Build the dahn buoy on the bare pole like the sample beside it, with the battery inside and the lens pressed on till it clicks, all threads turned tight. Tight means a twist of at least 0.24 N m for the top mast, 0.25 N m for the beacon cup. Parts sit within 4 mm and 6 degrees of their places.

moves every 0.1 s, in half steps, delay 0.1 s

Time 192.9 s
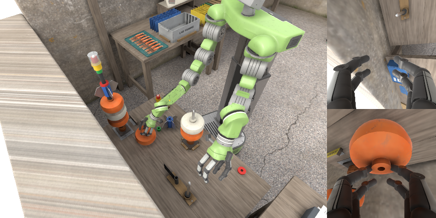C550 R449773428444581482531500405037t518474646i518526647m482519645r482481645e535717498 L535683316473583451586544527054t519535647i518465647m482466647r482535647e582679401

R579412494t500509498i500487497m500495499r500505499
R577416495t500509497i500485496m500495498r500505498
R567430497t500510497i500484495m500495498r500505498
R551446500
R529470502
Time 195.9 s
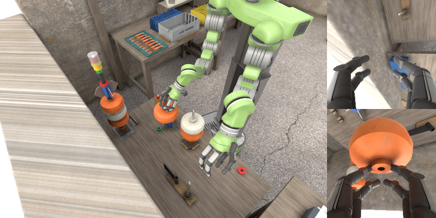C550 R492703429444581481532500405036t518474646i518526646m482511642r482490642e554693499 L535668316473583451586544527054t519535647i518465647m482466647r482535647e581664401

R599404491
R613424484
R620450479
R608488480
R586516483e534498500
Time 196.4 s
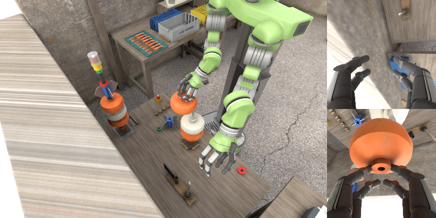C550 R520684424444581482532501405036t518474646i518526646m482511642r482490642e566682495 L535668316473583451586544527054t519535647i518465647m482466647r482535647e581664401

R547518493e518504502
R515506501499498498500e504500499
Re499500498
hold
hold
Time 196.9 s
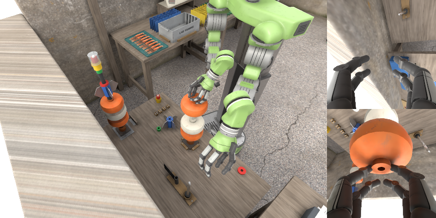C550 R528688422445581482532501405036t518474646i518526646m482511642r482490642e568683496 L535668317473583451586544527054t519535647i518465647m482466647r482535647e581664401

R503506501
R503516501
R503522503
R501526504
R501530502
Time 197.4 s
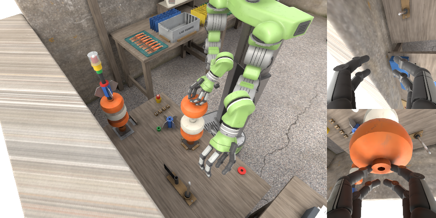C550 R528691422445581482533501405036t518474646i518526646m482511642r482490642e568685496 L535668316473583451586544527054t519535647i518465647m482466647r482535647e581664401

R501538502
R501558504
R501574504
R501570504
R501552504
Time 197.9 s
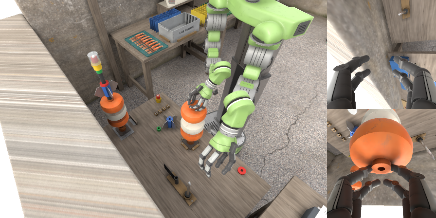C550 R528707422445581482532501405036t518474646i518526646m482511642r482490642e568697500 L535668316473583451586544527054t519535647i518465647m482466647r482535647e581664401

R501528504
R501508504
hold
hold
R501500504t500508498i500488497 Lt500498500i500503500m500502500r500498500
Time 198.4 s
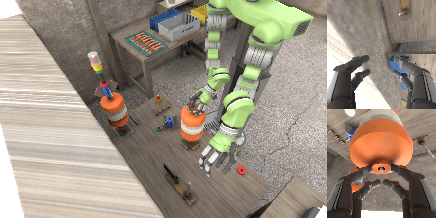C550 R528712422445581481533500405036t518474646i518526646m482511642r482490642e569699501 L535668316473583451586544527054t519535647i518465647m482466647r482535647e581664401

R501502504t500503499i500496499 Lt500497499i500505499m500505499r500495499
R501502502t500499500i500501500m500501500r500499500 Lt500498500i500502500m500502500r500498500
Rt500499500i500501500m500502500r500498500 Lt500497500i500504500m500504500r500496500
Rt500498500i500501500m500503500r500497500 Lt500500501i500499501m500499501r500501501
R501498504t500498500i500502500m500503500r500497500 L501504504503498501500i500499500
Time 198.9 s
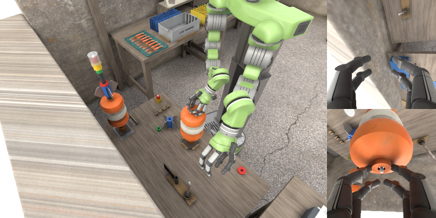C550 R528713422445581482533501405040t518472646i518528647m482513642r482488642e569699501 L535668316473583451586544527047t519532646i518469647m482469646r482531646e581664401

R501496504t500494500i500505500m500509502r500491502 L495534508513484506500t500501500m500498500
R501490504t500492500i500509500m500517503r500482503 L487570516523466511500
R500462504498502501500t500495500i500506500m500517503r500482503 L480600520533448514500
R492434514497504499500i500503500m500513502r500486502 L479616523540434515500
R469442548494514489500m500507501r500492502 L477622525541428513500
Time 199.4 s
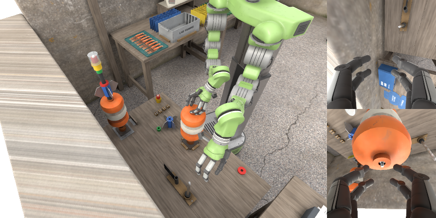C550 R527705423445581481531499405054t518465646i518535647m482531646r482469645e568696500 L531689320480591463564540565049t519532647i518467646m482467647r482532647e579667402

R440468586491524480500m500504501r500496501 L478620527540424511500
R424490607489530476500 L477620530539422507500
R420504613488536474500r500499500 L477620530535422502500e473520478
R421518610490540474500 L479622529532424499500e469534473
R422528607490542472500 L480620527528430496500
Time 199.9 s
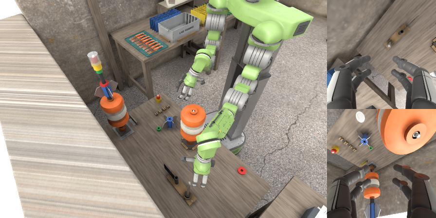C550 R509703449459590486502486401054t518465646i518535647m482534647r482466646e559695513 L525723328495599488501512599049t519532647i518467646m482467647r482532647e573671398

R424538605492542473500e479482559 L484604521521442494500e471530474
R425550604494544472500e483480553 L491580516515456494500
R429556603495546474500e480494539 L496544512506476498500
R431558602497546475500 L500512506500492500500
R432552604500544477500
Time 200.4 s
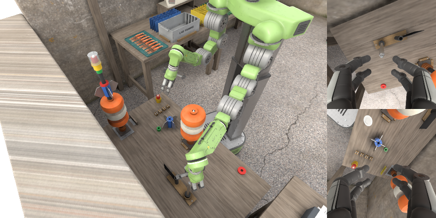C550 R491715474477597492462484409054t518465646i518535647m482534647r482465646e555694524 L523741331501600500468500595049t519533647i518467646m482467647r482532647e568674394

R431546607500544477500
R432538610502542478500 L501498502
R434532610504538482500
R440526599505532485500
R451520582505526490500
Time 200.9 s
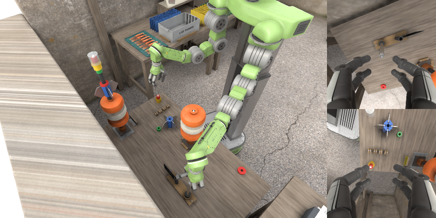C550 R472728505498600499427498432054t518465646i518535647m482534647r482465646e541693530 L523741331500600500468500595049t519533647i518467646m482467647r482532647e568674394

R473508548503514497500
R494500517
hold
Re506468500
Re504468500
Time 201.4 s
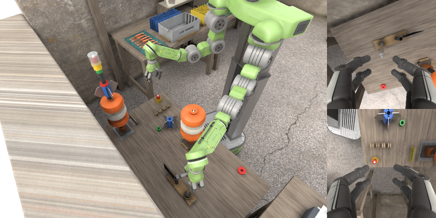C550 R468729511499600500423500437054t518465646i518535647m482534647r482465646e538692531 L523741331500600500468500595049t519533647i518467646m482467647r482532647e568674394

R501500502e504468500
L500496504
Re504466500 L500496504
hold
hold
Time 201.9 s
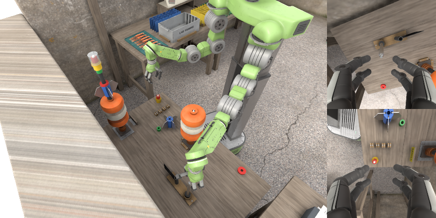C550 R468729511499600500423500437054t518465646i518535647m482534647r482465646e538692531 L523741332500600500468500595049t519533647i518467646m482467647r482532647e568674394

L503532501t500497500i500503500m500503500r500496500
L503566501501500502500t500492500i500508500m500508500r500491500
L503576501t500488500i500512500m500512500r500487499
L501564502t500488500i500512500m500512500r500487499
L501550504t500488500i500512500m500512500r500487500
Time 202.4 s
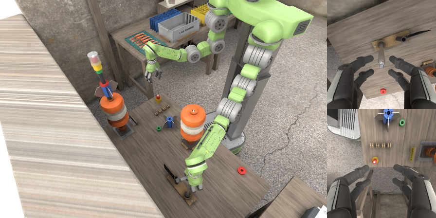C550 R468729511499600500423500437054t518465646i518535647m482534647r482465646e538692531 L523755331500600501468499595027t519521647i518478647m482478647r482521646e568679393

L501536504t500497500i500503500m500502500r500499500
L501518502t500489496i500517494m500517494r500484494
Lt500498500i500502500m500502500r500497500
Lt500501501i500498501m500503501r500498501
Lt500490496i500514494m500510496r500491496
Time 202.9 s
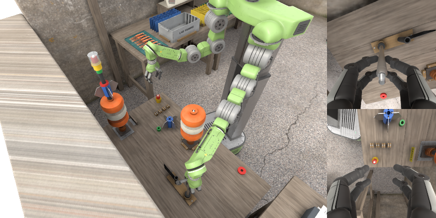C550 R468729511499600500423500437054t518465646i518535647m482534647r482465646e538692531 L523761331500600500468500595014t519515647i518485646m482488646r482511646e567680393

Lt500475486i500536479m500533480r500468480
Lt500466477i500546465m500542466r500459466
Lt500470481i500542470m500534474r500466474
Lt500470482i500541472m500533476r500467476
Lt500471483
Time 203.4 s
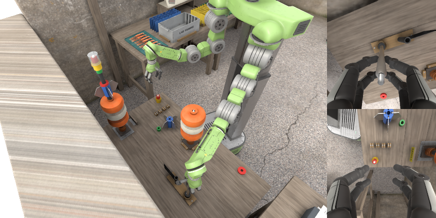C550 R468729511499600500423500437054t518465646i518535647m482534647r482465646e538692531 L523761331500600500468500595008t519512645i518487645m482495642r482504642e567681393

Lr500468477
Lm500532477
hold
L503496503
Lt500472484i500540473m500532478r500469478
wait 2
L501474504
L500450504
L487430517i500539474m500531478r500469479
L474416533
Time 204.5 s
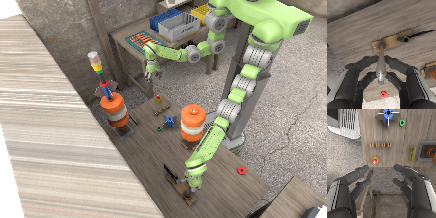C550 R468729511499600500423500437054t518465646i518535647m482534647r482465646e538692531 L523754332500600500468500595009t519512645i518487645m482495643r482504642e568679395

L458406548500506500500t500473484i500539475m500530479r500470479
L446404556499512498500e473466525
L448418551501510497500t500473485r500470480e471472519
L459438539502506499500m500530480e474482512
L479464523
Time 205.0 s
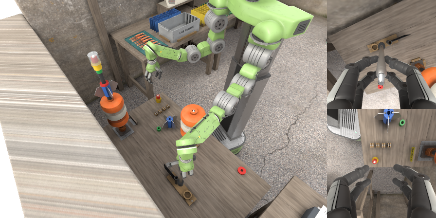C550 R468729511499600500423500437054t518465646i518535647m482534647r482465646e538692531 L510732344500600499474501597009t519512645i518487645m482495643r482505642e563672401

hold
Lt499474485i500538476m500529480r500471480
hold
L501498502t500474486i500537477m500528481r500472481
hold
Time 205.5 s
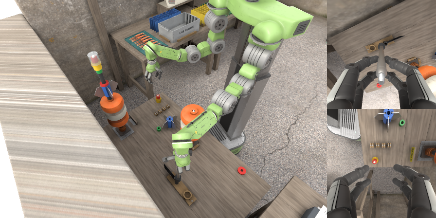C550 R468729511499600500423500437054t518465646i518535647m482534647r482465646e538692531 L509729345500600500475500597009t518512645i518487645m482495643r482504642e562671401

R501496502 L501492504
R501482502e495480498 L503480503e497484499
R501464502e495464498 L503464501t500475486i500536478m500528482r500473482e497468499
R503450503500500500500e495454498 L503450501m500527483e497456499
R503448503e495450498 L503446503t500476487i500535479r500474483e497452499
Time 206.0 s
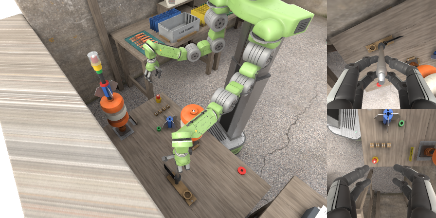C550 R468724511499600500423500437054t518465646i518535647m482534647r482465646e538686531 L508724345500600500475500597009t519512645i518487645m482495643r482504643e562665401

R503452501e495452498 L501448504e497452499
R503458501e496458500 L501456504e497456499
R501466502e496466500 L501466504e497462499
R501480502e498478501 L501480502e500474500
Re499490498
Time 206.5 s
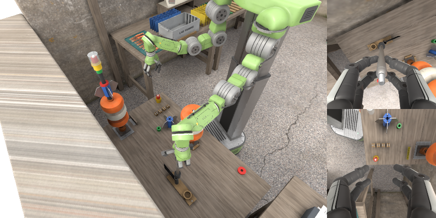C550 R468712511500600500423500437054t518465646i518535647m482534647r482465646e538675531 L508713345500600500475500597009t519512645i518487645m482495643r482504643e562655401

hold
hold
R501498504
B498497502
L503496503 B493490506
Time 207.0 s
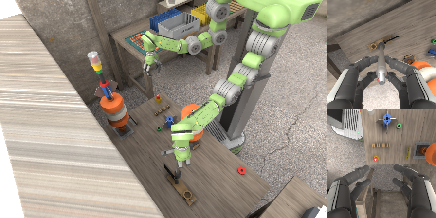C550 R468712511500600501423500437054t518465646i518535647m482534647r482465646e538675532 L508713345500600500475500597009t519512645i518487645m482495643r482504643e562655401

B487481511
B481473517
B476465522
B471458526
B467452529
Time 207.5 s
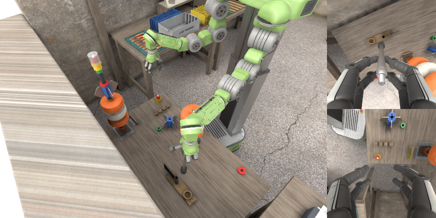C550 R471712519500600501427500432054t518465646i518535647m482534647r482465646e541675546 L522713355500600500469500595009t519512645i518487645m482495643r482504643e574655418

R501500502 B465448532
B464446534
B463444535
B463445534
Li500534480m500526484r500474484 B464447532
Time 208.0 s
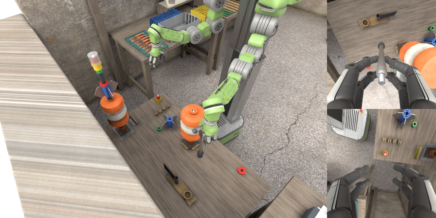C550 R477712536500600500436500423054t518465646i518535647m482534647r482465646e542675571 L547712380500600500457500590009t519512645i518487645m482495643r482504643e591655448

B466450531
B469454528
B473461524
B478468520
B484476515
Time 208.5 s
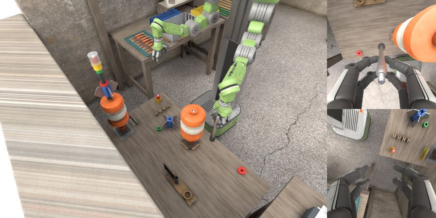C550 R480712552500600500444500417054t518465646i518535647m482534647r482465646e541675592 L566712404500600500448500585009t519512645i518487645m482495643r482505643e602655474

B490485510
B495494504
hold
hold
hold
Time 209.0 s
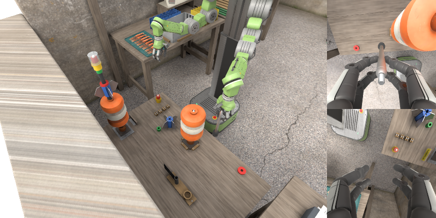C550 R480712555500600500446500416054t518465646i518535647m482534647r482465646e541675595 L570713409500600500446500584009t519512645i518487645m482495643r482505643e604655479

Lt500477488r500475484
hold
hold
hold
hold
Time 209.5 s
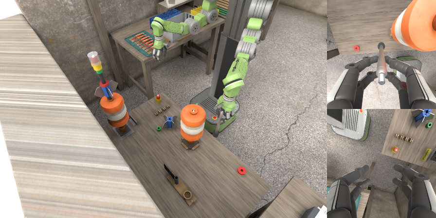C550 R480712555499600500446500416054t518465646i518535647m482534647r482465646e541675595 L570712409500600500446500584009t519512645i518487645m482495643r482505643e604655479

hold
L491462493
L477422485e480452475
L467394480e473436467
L461388482e469426467
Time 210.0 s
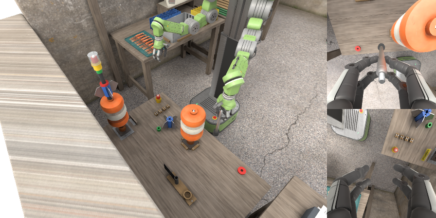C550 R480712554499600500446500416054t518465646i518535647m482534647r482465646e541675595 L567702406500600500446500584009t519512645i518487645m482495643r482505643e600646475

L456380491e467416474
L450384503e463420482
L443392523500504500500e462432495
L435404543498508501500e460442513
L427430567498514501500e460460530
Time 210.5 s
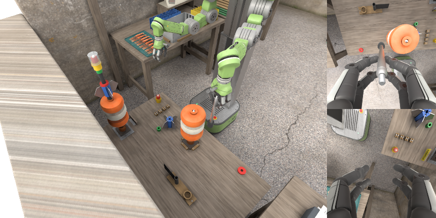C550 R480712554499600500446500416054t518465646i518535647m482534647r482465646e541675595 L553673407500600500448500585009t519512645i518487645m482495643r482505643e591627472

L423454581500518500500i500533481m500525485e457486539
L434480580500516500500
L447494564500512500500
L473500538
L494500513r500476485
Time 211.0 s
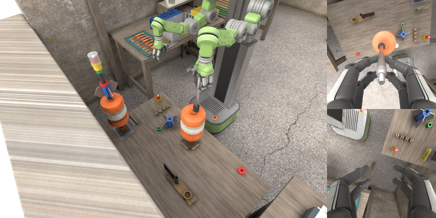C550 R480712555500600500446500416054t518465646i518535647m482534647r482465646e541675595 L535665425500600499459501591009t519512645i518487645m482495643r482504643e583625481

hold
hold
hold
hold
L502498506
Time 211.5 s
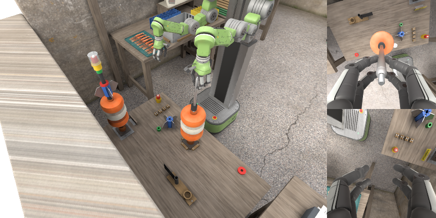C550 R480712554499600500446500416054t518465646i518535647m482534647r482465646e541675595 L535665425500600500459501591009t519512645i518487645m482495643r482505643e583625481

hold
L504498505
hold
L503498503
hold
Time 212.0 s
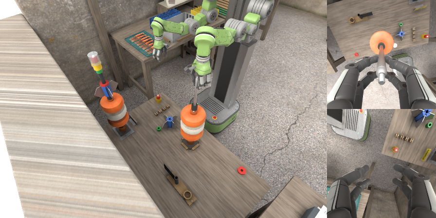C550 R480712555500600500446500416054t518465646i518535647m482534647r482465646e541675595 L535665425500600500459501591009t519512645i518487645m482495643r482505643e583625482

L503502503
L503510503
L503514503501500502500
L503512503
L503510503
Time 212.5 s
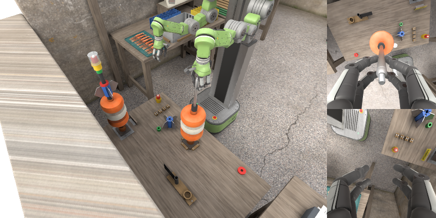C550 R480712555500600500446500416054t518465646i518535647m482534647r482465646e541675595 L535668425500600500459500591009t519512645i518487645m482495643r482505643e584628482

L501508504500500500500
L502506499500526500500
L506504493500574500500
L506504487502606499500t500478489m500524485
L503504484501616497500e491500482
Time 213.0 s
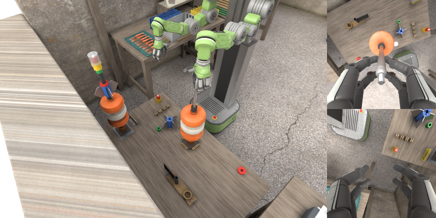C550 R480712555499600500446500416054t518465646i518535647m482534647r482465646e541675595 L536669424499600500482500598009t519512645i518487645m482495643r482505643e584630481

L497504486500620500500e490498484
L493504488500620500500e488496485
L491504488500620500500t499479489i500532482r500477486e486492486
L488504492499620498500e486488490
L486504497499620498500
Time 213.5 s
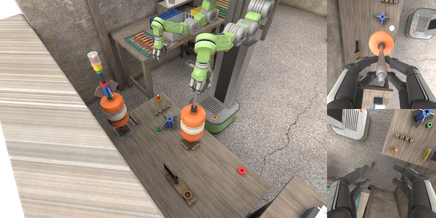C550 R480712555499600500446500416054t518465646i518535647m482534647r482465646e541675595 L534669419499600501585500552009t519512645i518487645m482495643r482505643e581627476

L485504499500618500500
L484504502500618500500
L484504508500620500500
L485504512500620500500
L488504513500620500500
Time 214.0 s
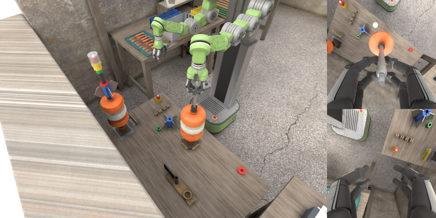C550 R480712555499600500446500416054t518465646i518535647m482534647r482465646e541675595 L529669419500600500586500448009t518512645i518487645m482495643r482505643e577627475

L489504517500620500500
L493504522500618500500
L498504522500618500500
L502504523500618500500
L506504521500620500500
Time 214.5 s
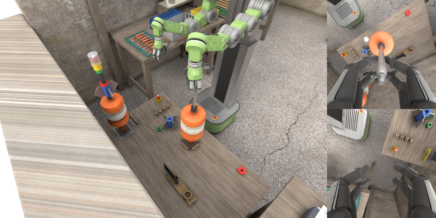C550 R480712555499600500446500416054t518465646i518535647m482534647r482465646e541675595 L526669423500600500494500400009t518512645i518487645m482495643r482505643e576633477

L510504522500620500500
L514504520500620500500
L517504517502618499500
L518504515502610499500
L517504511502598499500
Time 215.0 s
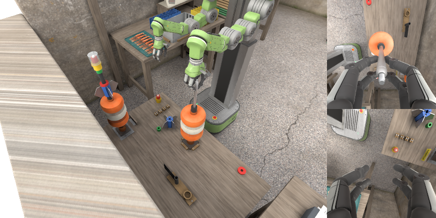C550 R480712555500600500446500416054t518465646i518535647m482534647r482465646e541675595 L529669427500600499409499459009t518512645i518487645m482495643r482505643e579635480

L511504507502570499500
L507504506502534499500
hold
hold
Lt500483493i500525488m500518490r500482490
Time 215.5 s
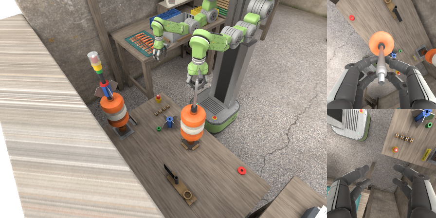C550 R480712555499600500446500416054t518465646i518535647m482534647r482465646e541675595 L531669428500600499400500499009t518512645i518487645m482495643r482505643e580635481

L500504504500490500500t500494498i500509497m500507497r500493497e497496499
L493504505500452500500t500501500i500500501m500499500r500501500
L488504502502412499500t500501500i500499500m500499500r500501500
L487504499502392499500t500502500i500499500m500499500r500501500
L489500493500386500500t500502500i500499499m500498500r500502500
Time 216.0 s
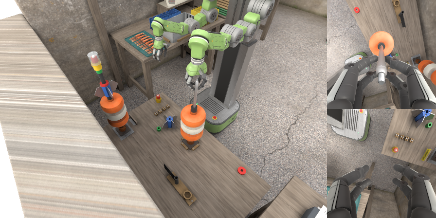C550 R480712555499600500446500416054t518465646i518535647m482534647r482465646e541675595 L529670428500600500406500466013t518514646i518485646m482493644r482507644e579632481

L492498490498388501500t500503499i500497499
L494496489498390501500m500498500r500502500e493472492
Re497502497 L498496488498388501500t500501500i500499500m500495501r500505501e493480488
Re497504497 L501496487498388501500t500501501i500499501m500493502r500507502e495484487
L503496486498388501500m500493502r500508502e497492486
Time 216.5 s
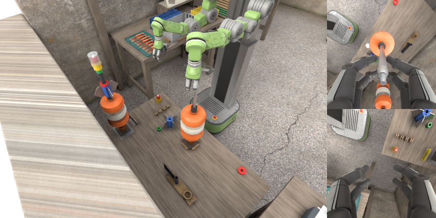C550 R480712555499600500446500416054t518465646i518535647m482534647r482465646e541675595 L526670424500600500493500400019t518517646i518482645m482489644r482511644e578623479

Re497502497 L506496487498388501500e498492488
Re497504497 L511498490500388500500t500501500m500497501r500504501e503488490
L516496490500388500500m500498501e505494492
L519496493498390501500e506502493
L520496497498390501500i500499500m500499500e508504497
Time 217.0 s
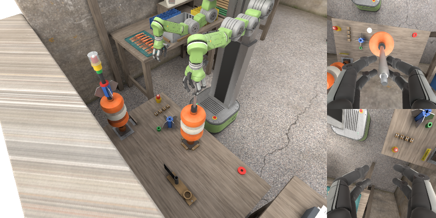C550 R480712555499600500446500416054t518465646i518535647m482534647r482465646e541676595 L528669419501600500583500444021t518519646i518482646m482482646r482518646e579622477

L520500501500388500500m500499500e508506499
L518500504500388500500e508508499
L520498508500388500500r500501500e510510503
L521498509500388500500e510512505
Re499494498 L517498513500388500500e509516507
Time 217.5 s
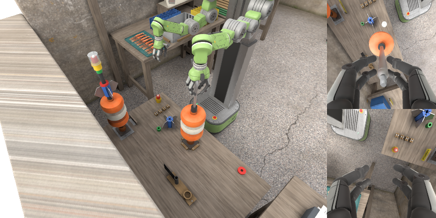C550 R480712555499600500446500416054t518465646i518535647m482534647r482465646e541676595 L532669419500600500594500534022t518519646i518481646m482481646r482518646e581623477

L515500518500388500500e507512508
L511500519500388500500e506508511
L508500521500388500500e504506511
L503498520500388500500e502506510
L501498521500388500500e499506509
